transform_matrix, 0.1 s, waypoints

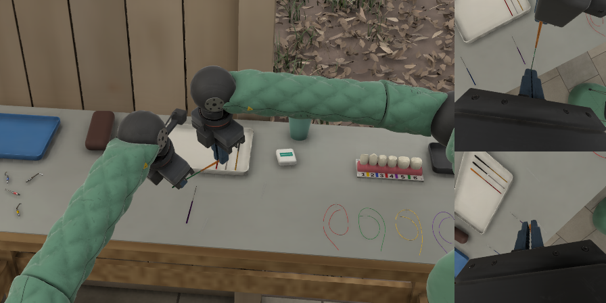R 808 -380 168, 11 -25 -96, -99 9 -14, 6. L 818 -261 168, 8 -51 -86, -99 8 -14, 0. Camera 27 538 1069, 51 -62 -59, -77 -64 0
right matrix: -0.122 -0.986 0.112 0.808 -0.965 0.092 -0.246 -0.380 0.232 -0.138 -0.963 0.168; gripper: 0.006
left matrix: -0.135 -0.987 0.082 0.818 -0.857 0.075 -0.511 -0.261 0.498 -0.139 -0.856 0.168; gripper: 0.000

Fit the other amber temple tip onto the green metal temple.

right matrix: -0.123 -0.986 0.111 0.808 -0.965 0.093 -0.245 -0.380 0.231 -0.137 -0.963 0.168; gripper: 0.000
left matrix: -0.133 -0.988 0.085 0.819 -0.854 0.071 -0.515 -0.261 0.503 -0.141 -0.853 0.169; gripper: 0.018
